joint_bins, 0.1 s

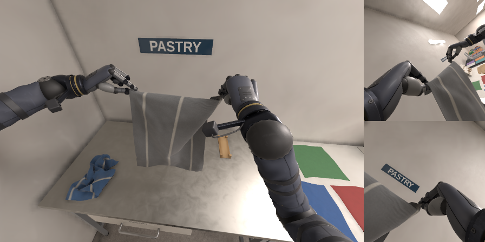R joints 41 14 -31 137 -8 -81 31, 540 -82 1432, 81 13 -57, 56 8 82, 0, tips 13 48 123, 23 49 125, 4 49 125, -13 47 122, -27 49 109. L joints 93 74 -89 100 0 40 94, 544 213 1430, 34 -75 -57, -24 52 -82, 0, tips 15 -38 126, 17 -51 126, 6 -45 62, -10 -43 56, -22 -42 51. Torso joints 929. Base. Head 6 40. Camera 135 9 1650, 76 8 -64, 10 -99 0

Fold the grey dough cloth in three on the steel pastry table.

128 128 128 128 128 128 128 0 128 128 128 128 128 128 128 128 128 128 128 128 128 128 128 128 128 128 128 128 128 128 0 128 128 128 128 128 128 128 128 128 128 128 128 128 128 128 128 128 128 128 128 128
